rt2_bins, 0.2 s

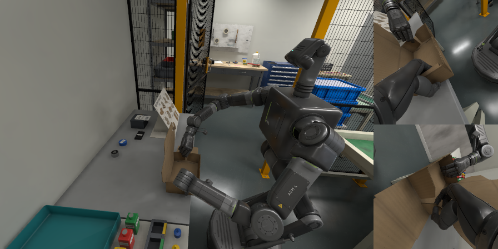R 495 -82 848, 46 9 -88, -18 98 0, 0, tips 17 37 106, 19 50 108, 7 45 63, -10 43 56, -22 42 51. L 451 158 817, 1 3 -100, -2 100 3, 3, tips 16 -41 122, 20 -58 124, 4 -60 123, -12 -61 121, -28 -61 109. Base. Camera 451 715 1523, 3 -87 -49, -100 -6 5

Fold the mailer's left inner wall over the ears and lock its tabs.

0 128 128 128 128 128 128 254 128 128 128 128 128 128 128 128 128 128 128 128 128 128 128 128 128 136 123 136 127 255 128 128 128 128 128 128 128 128 128 128 128 128 128 128 128 128 128 128
